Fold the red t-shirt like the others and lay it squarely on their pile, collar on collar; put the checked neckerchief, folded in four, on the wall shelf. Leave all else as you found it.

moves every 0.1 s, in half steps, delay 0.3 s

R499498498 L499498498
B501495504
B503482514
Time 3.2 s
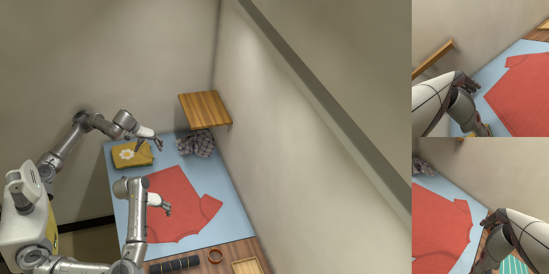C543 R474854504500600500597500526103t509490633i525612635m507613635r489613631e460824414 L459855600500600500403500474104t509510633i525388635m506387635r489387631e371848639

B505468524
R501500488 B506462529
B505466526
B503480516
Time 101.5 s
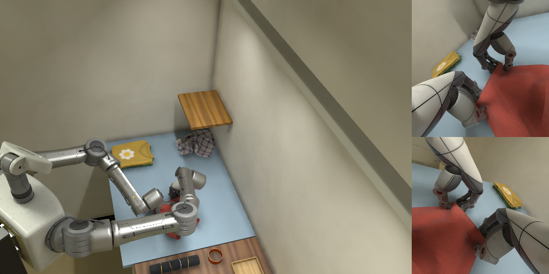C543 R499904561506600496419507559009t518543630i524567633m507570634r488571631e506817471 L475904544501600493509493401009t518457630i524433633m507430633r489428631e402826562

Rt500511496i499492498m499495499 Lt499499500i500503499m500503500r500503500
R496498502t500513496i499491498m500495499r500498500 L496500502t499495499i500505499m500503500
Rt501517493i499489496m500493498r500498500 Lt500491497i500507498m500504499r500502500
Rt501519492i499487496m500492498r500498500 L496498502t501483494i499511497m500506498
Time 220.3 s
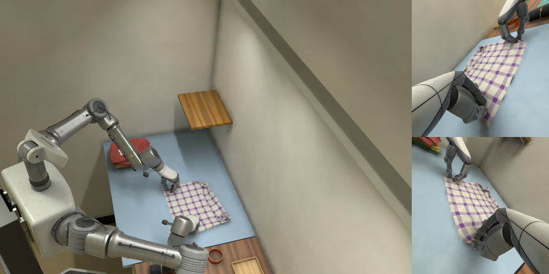C543 R514905515500600500545500589000t518547631i524561634m507560633r489560631e515805419 L488905579500600500402500518004t517459634i524439635m506438635r489440631e394808614

Rt502523488 Lt502477488r500501500
Rt502524488i496484493m500494498r500498500 Lt502478488
Rt502524488i496483493 Lt499507503i499500501m500499503r500503500
Rt502524488 Lt499505504i499502501m500500503r500505500
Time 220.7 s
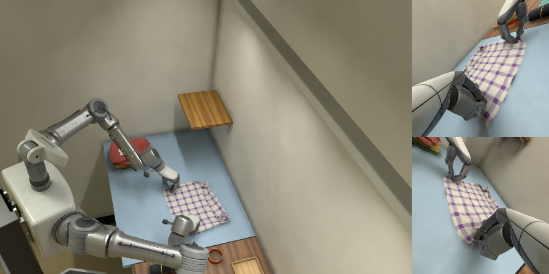C543 R515905515500600500545500589000t518548631i526560634m506558633r489558631e515805420 L488905579500600500402500518000t519448631i525441634m507444632r489442631e394808614

R499502498t502524488r500499500 Lt499504503m500501502r500505500
Rt502525488 Lt500498501i500504500m500504500
Rt502525488i497482493 Lt501496500i500505500m500505500
Rt502525487m499494497r500499500 Li500506500m500505500
Rt503525487 Li500506498m500502499
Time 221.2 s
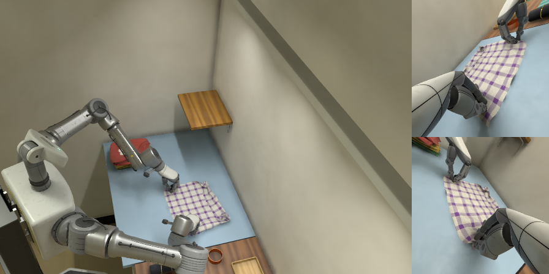C543 R515905515500600500545500589000t518548632i524560635m506557633r489556631e515805420 L488905578500600500402500518000t518454635i525441636m507444635r489448631e394808614

Rt503526487i498481492r500499500 Lt502483494i497511496m499505497
Rt503526487 Lt504470487i495516493m499508495
Rt503526487 Lt505462481i494520490m499511494
Rt503526487 Lt505462481
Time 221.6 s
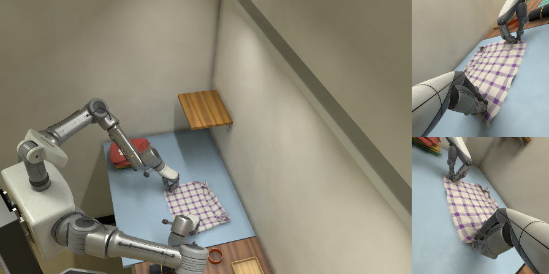C543 R515905515500600500545500589000t518548632i523561635m506556633r489555631e515805420 L488905578500600500402500518000t518454636i526444636m507447636r489448631e394808614

Rt503526487m500495498r500499500 Lt505462482
Rt503526487 Lt505464482m497508496
Rt503526487 Lt504464482i494520491
Rt503526487i496480492 Lt504465483
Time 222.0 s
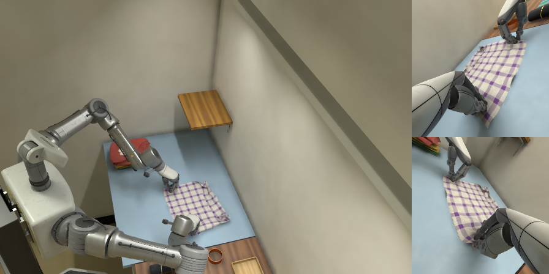C543 R515905515500600500545500589000t518548632i525560635m505555633r489555631e515805420 L488905579500600500402500518000t518452635i525445636m508449634r489448631e394808614

Rt503526486 Lt504467483i493522490
Rt503526486i497480491m500494497 Lt504469484
Rt503527486i498479491 Lt504469483
Rt503527486 Lt504469483
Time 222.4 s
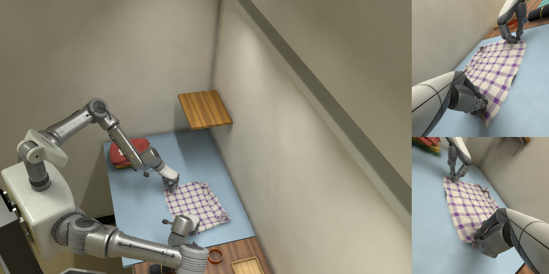C543 R515905515500600500545500589000t518549632i524561636m505555633r489554631e515805420 L488905578500600500402500518000t519447634i526441637m505455631r489449631e394808614

Rt503526486 Lt503470484
Rt503527486 Lt503470484
Rt503527486m501497499 Lt503470484
Rt503527486 Lt503470484
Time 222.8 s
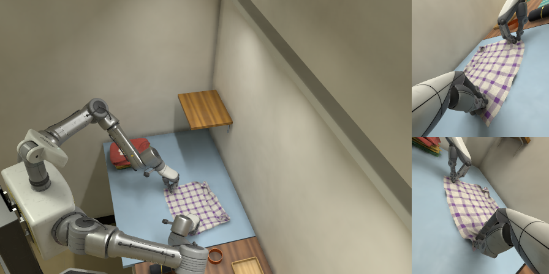C543 R515905516500600500545500589000t518548633i517562636m505553632r489554631e515805420 L488905579500600500402500518000t519446633i528441637m505456631r489449631e394808614

Rt503527486 Lt503470484
Rt503527486r500499500 Lt503470484
Rt503527486 Lt503470484
Rt503527486 Lt503470484
Rt503527486 Lt503470484
Rt503527486 Lt503470484
Rt503527486 Lt503470484
Rt503527486 Lt503470484
Rt503527486 Lt503470484
Rt503527486 L497500499t503473486i493520492m501500500
Rt503527486 L497492499t501487493i495514494m501495501r500496500
Rt503527486 L497486499t499502499i496507497m501491503e505482498
Rt503527486 L499486498501500497500t498514502i495498499m501488504r500493500e504488498
Rt503527486 L497492499t498509502i497504499m501492504r500499500e500498500
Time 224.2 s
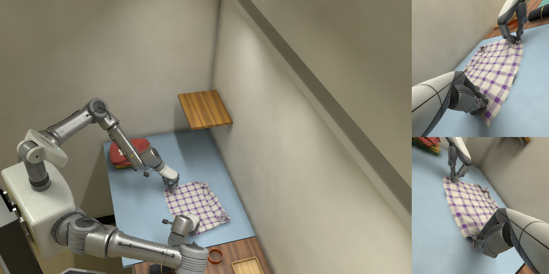C543 R515905515500600500545500589000t518548632i518562636m506552632r489553631e515805420 L488905579500600499402500518000t519446633i529442637m505456631r489449631e394808614

Rt503527486i503477490 L496496502499502498500t498510502i498500499m500491503r500497500
Rt503527486 L496498502499502498500t498509502m500492503r500498500
Rt503526486 L496498502498502496500t498512501i500495500m500490502r500494500
Rt502522488i490482492m500498499r500499500 L494500501498502496500t499506501i499499500m500495502r500498500
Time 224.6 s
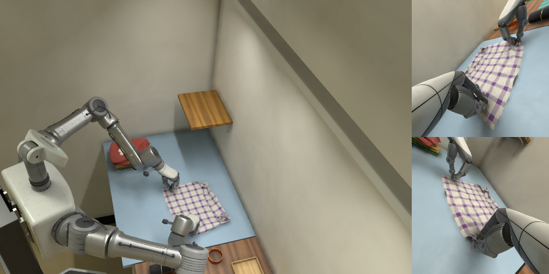C543 R515905515500600500545500589000t518548632i518562636m506552632r489553631e515805420 L488902579501600500402501518000t519449633i527441636m506449633r489443631e394806614

Rt502521489i490484493 L492500501500502496500t499504500i499497499m500495500r500496500
Rt502521489i492482492 L494498501500502496500i499499499r500498500
Rt502521488i495478490 L496500502t499505500i500495500m500494500r500495500
Rt502521488m499497499 L498502501499502498500t499508500i500492500m500492500r500492500
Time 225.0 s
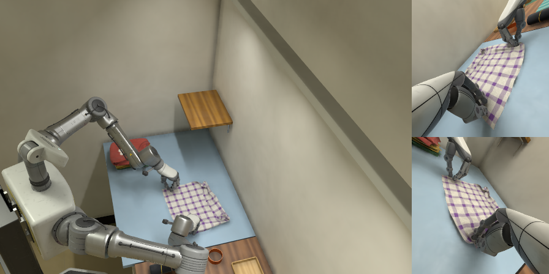C543 R515905516500600500545500589000t520555630i529558635m506551631r489553631e515805420 L488902579503600499402503519004t517460634i526438636m506441635r489439631e392808615

Rt502521488 L498504501t498510500i500490500m500491500r500490500
Rt502521488i495477490 L498508501
Rt502521488 L497512499
Rt502521488 L497512499
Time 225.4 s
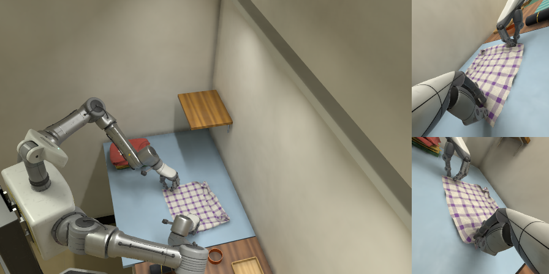C543 R515905516500600501545500589000t520555630i526561636m506550632r489552631e515805420 L487903579505600499402505521017t516466634i525433635m506432635r489432631e390810616

Rt502521488
Rt502521488 L500504500
Rt502521488
Rt502521488
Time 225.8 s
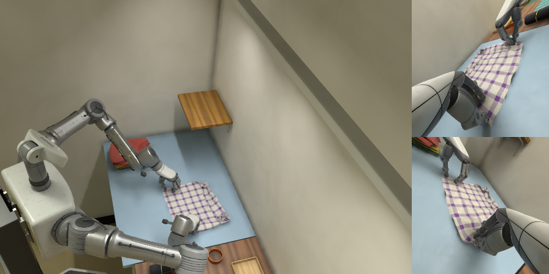C543 R515904515500600501545500589000t520555630i526562637m505549631r489552631e515805420 L487905579505600499402505521028t515471634i525427635m506428635r489427631e390811616

Rt502521488
Rt502521488 L497506499501500502500
Rt502521488 L499508498t500498500r500502500
Rt502521488 Lt501494499i499503499m500501500r500506500
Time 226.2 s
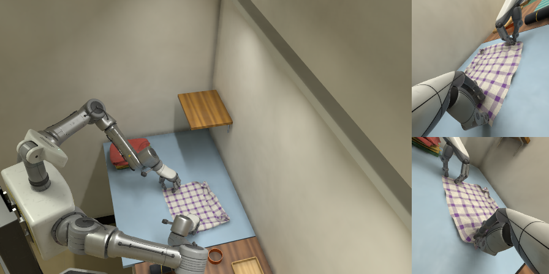C543 R515904515500600501545499589000t520555630i526562637m505549631r489552631e515805420 L487905579505600499402505521028t515472634i525427635m506428635r489427631e390811616

Rt502521488 L499508498t501487497i499506498m500503499
Rt502521488 Lt502480495i499510498m500505499
Rt502521488 L502506499t503473491i499513497m500507498
Rt502521488 L502504499499500498500t502477491i499513496m500507498r500501500
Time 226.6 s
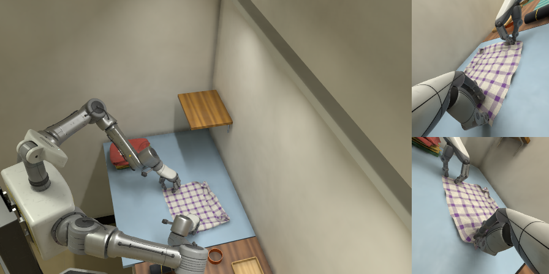C543 R515904515500600501545499589000t520555630i526562637m505549631r489552631e515805420 L487905579504600500402504521026t515471634i525429635m506428635r489430631e391810615

Rt502521488 L502502499499500498500t501484493i499510496m500507498r500503500
Rt502521488 L500500500499500498500t499491496i499508497m500504499r500504500
Rt502521488 L502500499499500498500t499491497m500503500r500504500
Rt502521488 Lt499492497i499509498r500503500
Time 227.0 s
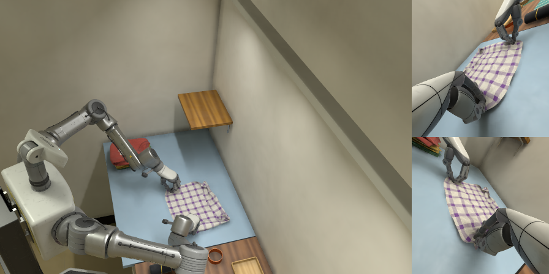C543 R515904516500600501545500589000t520555630i526562637m505549631r489552631e515805420 L488906579504600499402504521000t519448628i524439633m506436633r489433631e392811615

Rt502521488 L502500499499500498500t500489495i499511497m500503500r500503500
Rt502521488 Lt500489496
Rt502521488 L500502500499500498500t500486493i498513495m500504499r500503500
Rt502521488 L502502499t500486493m500504499
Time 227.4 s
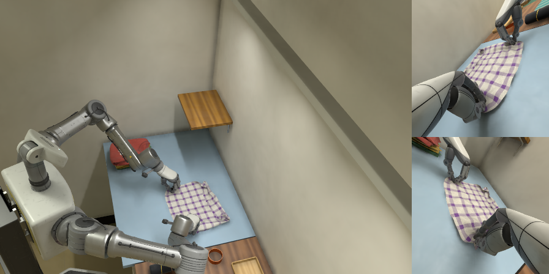C543 R515904515500600501545500589000t520555630i526562637m505549631r489552631e515805420 L489905578505600499402505521000t519448629i524439633m506440632r489437631e391812615

Rt502521488 L502502499501500497500t501484492i497514495m500504499r500502500
Rt502521488 Lt501483492i497515494
Rt502521488 L500502500499500498500t501483492m500503499r500501500
Rt502521488 Lt501482491i498517493m500504499r500501500
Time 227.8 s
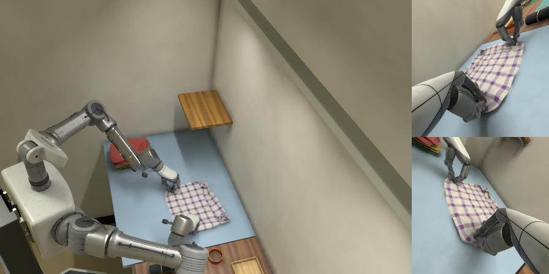C543 R515904515500600501545499589000t520555630i526562637m505549631r489552631e515805420 L489905578507600498402507521000t519447629i525439634m506443632r489441631e391813615

Rt502521488 Lt501482491r500502500
Rt502521488 Lt501482491
Rt502521488 Lt501482491i498518493
Rt502521488 Lt501482490m499503498r500501500
Rt502521488 Lt501481490m499504498
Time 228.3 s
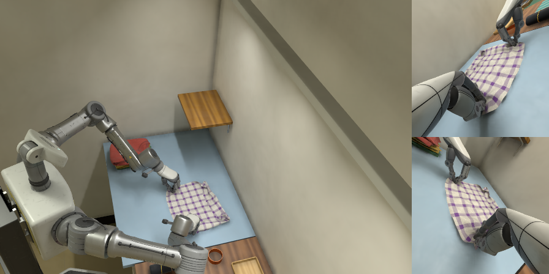C543 R515904515500600501545499589000t520555630i526562637m505549631r489552631e515805420 L490905578508600498403508521000t519446629i524439635m507445633r489443631e390814616

Rt502521488 Lt501481490i498519492r500501500
Rt502521488 L497504499t501481490
Rt502521488 Lt501481490
Rt502521488 Lt501481490
Rt502521488 Lt501481490
Rt502521488 Lt501481490
R502500499t502521488 L498498501t501481490r500501500
R502492499t502521488 L498490501t501481489
R504482498t502521488 L501478502t501481490
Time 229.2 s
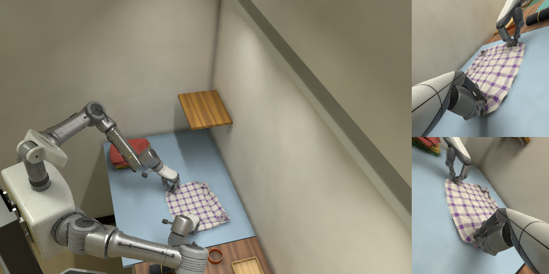C543 R515904515500600501545499589000t520555630i526562637m505549631r489552631e515805420 L490905578508600498403508521000t520446630i525439635m506445632r489444631e390815616

R504470498t502521488 L501468502t501481490m500503499
R502464499t502521488 L502464504t501481490
R502464499t502521488 L502464504t501482490i496520492
R504468498t502521488 L502468504t501481489
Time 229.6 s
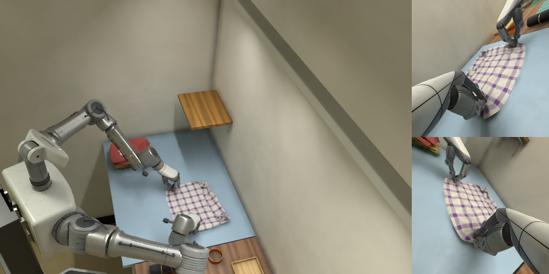C543 R516902515500600500545500589000t520555630i526563637m505549631r489552631e515803420 L490902579508600498403508521000t520445630i525439635m506447631r489445631e390812616

R502474499t502521488 L503472503t501481489m500502499r500501500
R500482500t502521488 L501480502t501481489i496521491
R500490500t502521488 L498490501t501481489r500499500
R498496501t502521488 Lt501481489r500499500
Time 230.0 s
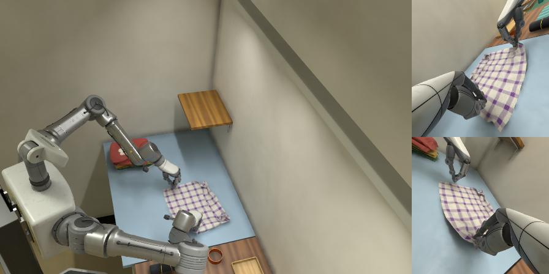C543 R517895515500600500545500589000t520555630i526563637m505549631r489552631e515798418 L491896580508600498403508521000t520445630i525438636m506448632r489445631e390806616

Rt502521488 Lt501481489
Rt502521488 Lt503488493i502518493m501500500
Rt502521488 Lt501496498i503512496m501498502
Rt502521488 Lt499505501i502507498m501495503
R498498501t502521488 Lt498510503i500503500m500494503
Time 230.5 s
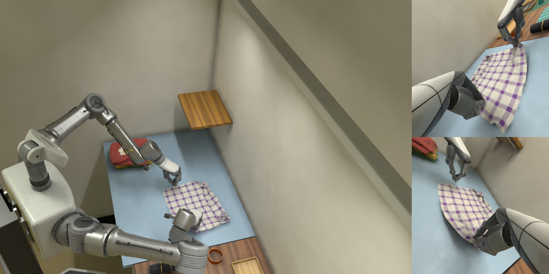C543 R517894515500600500545500589000t520555630i526563637m505549631r489552631e514796418 L491894580508600498403508521000t520445630i520437636m506448631r489445631e391803616

Rt502521488 Lt498509502i500502500m500495502
Rt502521488
Rt502521488 Lt500502500i500501499
Rt502521488 Lt499507502i500502500m500500501
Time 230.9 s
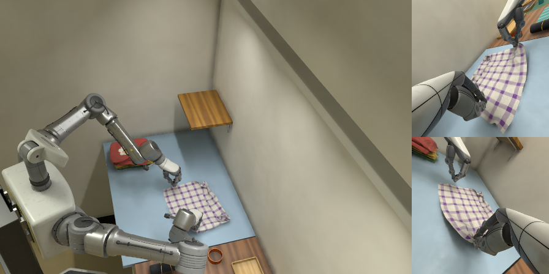C543 R517894515500600500545500589000t520555630i526563637m505549631r489552631e514796418 L491894580508600498403508521000t519451631i525439636m506445634r489445631e391803616

Rt502521488 Li500496500m500496501r500493500
Rt502521488 L497500497500502500500i500496500
Rt502521488 L495500494501504502500r500494500
Rt502521488 L495500494501506502500t500503500i500496500m500496500r500495500
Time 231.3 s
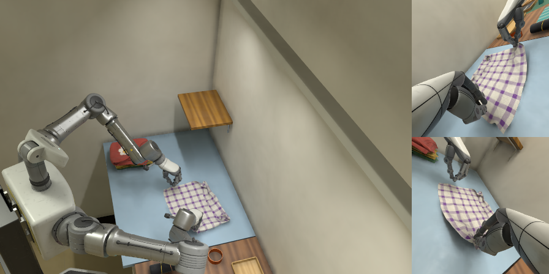C543 R517894515500600500545500589000t520555630i526563637m505549631r489552631e514796418 L491894580508600498403508521000t518456632i525441636m506442635r489445631e391803616

Rt502521488 L495500494501506502500t500501501i500499500m500498500r500497500
Rt502521488 L495504494501506502500t499504500i500496500m500495500r500495500
Rt502521488 L495504494501506502500t500501500i500499500m500498500r500498500
Rt502521488 L495504494501506502500t499504500i500496500m500495500r500496500
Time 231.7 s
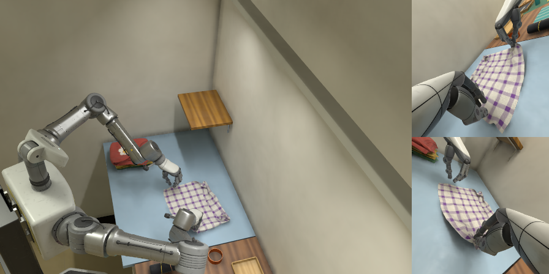C543 R517894515500600500545500589000t520555630i526563637m505549631r489552631e514796418 L491894579507600498403507524010t516463634i525436636m506437636r489436631e392801615

Rt502521488 L497504493t500501500i500499500m500499500r500499500
Rt502521488 L496508495501506502500t499504500i500496500m500496500r500496500
Rt502521488 L496508495501506502500t500501500i500499500m500499500r500499500
Rt502521488 L497508497501506502500t499504500i500496500m500496500r500496500
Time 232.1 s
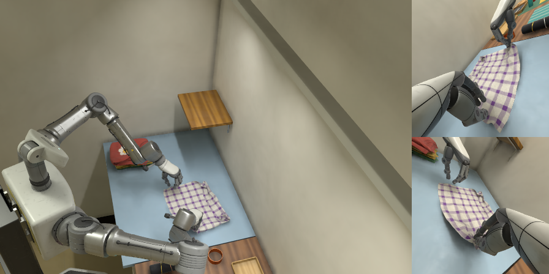C543 R517894515500600500545500589000t520555630i526563637m505549631r489552631e514796418 L490895578505600499404505528015t516465634i525434636m506434636r489433631e394800615

Rt502521488 L497508497499506503500t500501500i500499500m500499500r500499500
Rt502521488 L497508497501506502500t499504500i500496500m500496500r500496500
Rt502521488 L497508497500506500500t500501500i500499500m500499500r500499500
Rt502521488 L497512499t499504500i500496500m500496500r500496500
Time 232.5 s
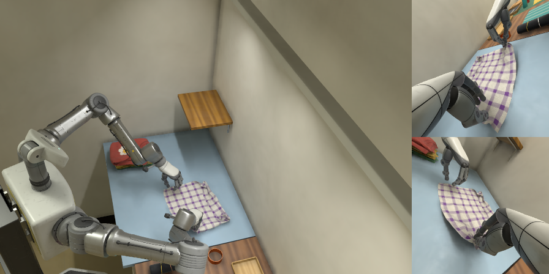C543 R517894515500600500545500589000t520555630i526563637m505549631r489552631e514796418 L490897577504600499405504532021t515468634i525431636m506430636r489430631e396800613

Rt502521488 L498514501t499506500i500494500m500494500r500494500
Rt502521488 L497514499t499508500i500492500m500492500r500492500
Rt502521488 L496516500
Rt502521488 L496520500
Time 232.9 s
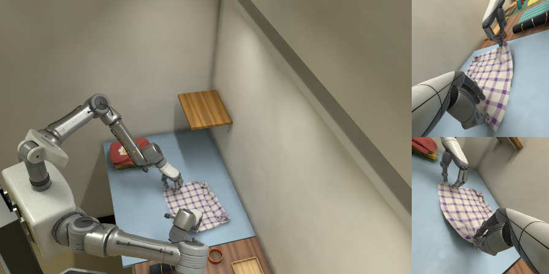C543 R517894515500600500545500589000t520555630i526563637m505549631r489552631e514796418 L490900576503600499407503536027t515471634i525428636m506427636r489427631e397800612

Rt502521488 L497520499
Rt502521488 L498512501
Rt502521488 L497504499
Rt502521488
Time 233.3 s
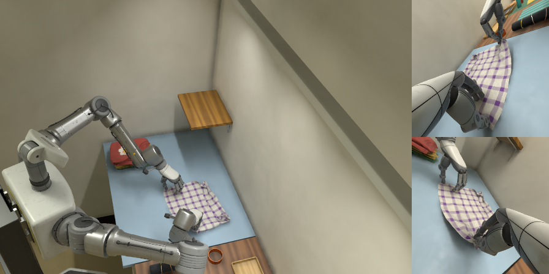C543 R517894515500600500545500589000t520555630i526563637m505549631r489552631e514796418 L490904576503600499407503536042t514478634i525420636m507420636r489419631e397804612

Rt502521488 L497504499500500500500
Rt502521488
Rt502521488
Rt502521488 L496506500t500499500i500501500m500501500r500501500
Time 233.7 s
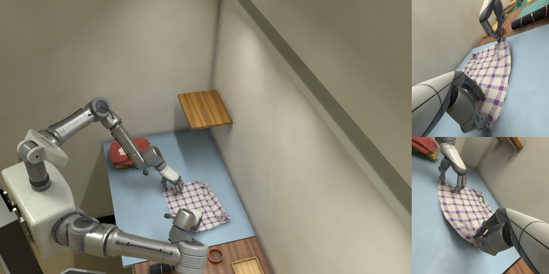C543 R517894515500600500545500589000t520555630i526563637m505549631r489552631e514796418 L490905576503600499407503536043t514479634i525420636m507419636r489419631e398804612

Rt502521488 Lt500498500
Rt502521488 L497506499499500498500t501497500i500502500m500502500
Rt502521488 Lt500495499i500502499r500504500
Rt502521488 Lt501487498i499506499m500503499r500506500
Rt502521488 L499506498t502477495i499511498m500506498
Rt502521488 L501504497t503470491i498516496m500509497r500503500
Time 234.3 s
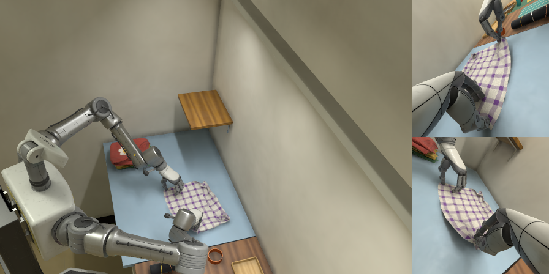C543 R517894515500600500545500589000t520555630i526563637m505549631r489552631e514796418 L490905576503600499407503536042t514479634i525421636m507421636r489420631e398804612

Rt502521488 L501502497498500496500t502474491i499515496m500509498r500504500
Rt502521488 L499500498t500486495m500507499r500505500
Rt502521488 L500498500t498496500i500505500r500506500
Rt502521488 Lt498500501i500505499m500503500r500505500
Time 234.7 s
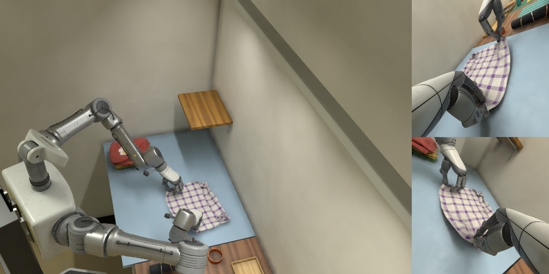C543 R517894515500600500545500589000t520555630i526563637m505549631r489552631e514796418 L491906576503600499407503536002t519451627i523437632m506430633r489426631e398806612

Rt502521488 L499498498t498501502i500504500m500502501r500505500
Rt502521488 L501500497t498503502i500503500r500504500
Rt502521488 Lt498503502i500502500r500504500
Rt502521488 L500500500499500498500t499500501i500502500m500501500r500503500
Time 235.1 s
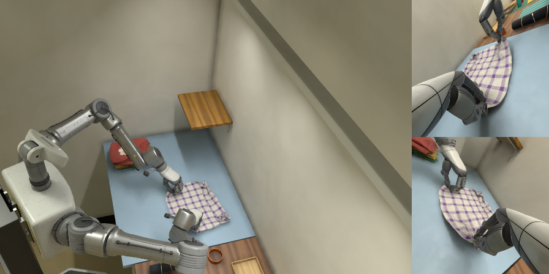C543 R517894515500600500545500589000t520555630i526563637m505549631r489552631e514796418 L491905576504600499407504536000t519451628i524437633m506434633r489433631e398807612

Rt502521488 L500500500t499499500m500501500
Rt502521488 Lt499495498i499503499m500502500r500502500
Rt502521488 L499500498t500488495i499507498m500504499
Rt502521488 L501498497t501485494i499509497m500505499
